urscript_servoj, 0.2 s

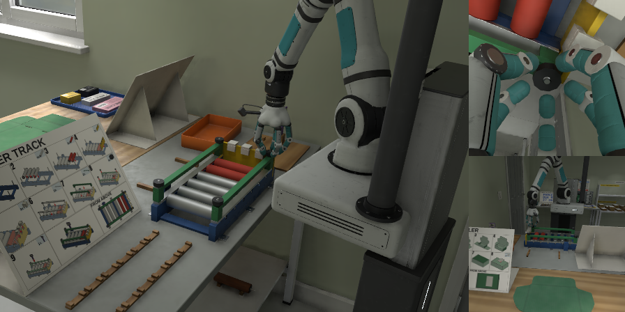R joints 30 21 127 0 33 81, 416 -206 124, -1 0 -100, -35 -94 0, 37, tips 0 -27 147, 26 -8 147, 16 22 147, -16 22 147, -25 -8 147. Torso joints 692. Base. Camera -289 1046 756, 51 -75 -42, -81 -58 7
servoj([0.5241, 0.3612, 2.2094, -0.0061, 0.5765, 1.4108])
rq_move(195)
set_thumb([0.000, -0.027, 0.147])
set_index([0.026, -0.008, 0.147])
set_middle([0.016, 0.022, 0.147])
set_ring([-0.016, 0.022, 0.147])
set_little([-0.025, -0.008, 0.147])
set_torso([0.692])
set_base([0.000, 0.000, 0.0000])

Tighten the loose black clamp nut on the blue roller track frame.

servoj([0.5259, 0.3609, 2.2101, -0.0001, 0.5746, 0.9514])
set_little([-0.026, -0.008, 0.147])
set_base([0.000, 0.000, 0.0002])
